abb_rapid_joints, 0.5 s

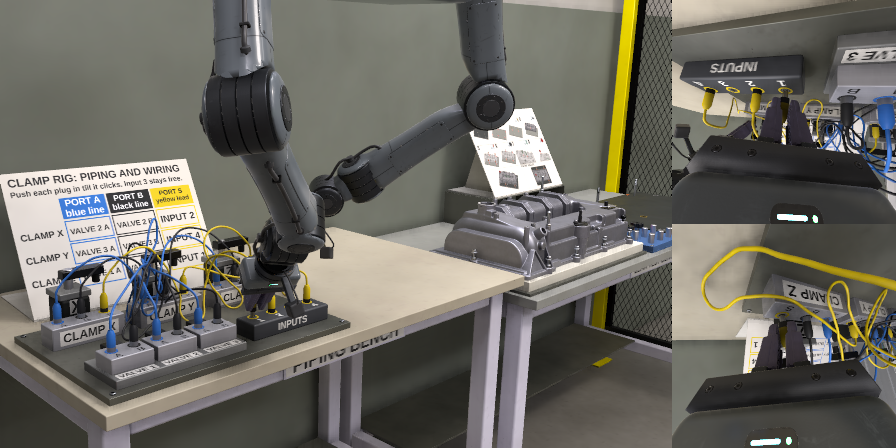R joints -2 23 -46 79 0 -18 19, 405 -81 86, 58 39 -71, -57 82 -1, 12. L joints -26 19 -50 87 30 -12 10, 224 69 79, 67 -23 -71, 35 94 2, 12. Torso joints 773. Base. Camera -837 928 537, 69 -69 -22, -70 -71 2
T_ROB_R: MoveAbsJ [-2.1,22.5,-46.2,78.7,0.4,-17.9,19.0], vmax, fine, tool0;
T_ROB_R: g_MoveTo 12.1;
T_ROB_L: MoveAbsJ [-26.0,18.5,-50.3,86.6,29.9,-11.7,9.8], vmax, fine, tool0;
T_ROB_L: g_MoveTo 12.4;
Set_torso [773.4];
Set_base [0.0,0.0,0.0];

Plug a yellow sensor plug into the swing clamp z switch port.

T_ROB_R: MoveAbsJ [-1.8,22.1,-46.3,77.1,0.4,-16.9,18.9], vmax, fine, tool0;
T_ROB_R: g_MoveTo 0.4;
T_ROB_L: MoveAbsJ [-25.6,17.9,-50.3,85.2,29.8,-11.4,9.9], vmax, fine, tool0;
T_ROB_L: g_MoveTo 0.4;
Set_base [0.1,-0.2,0.0];
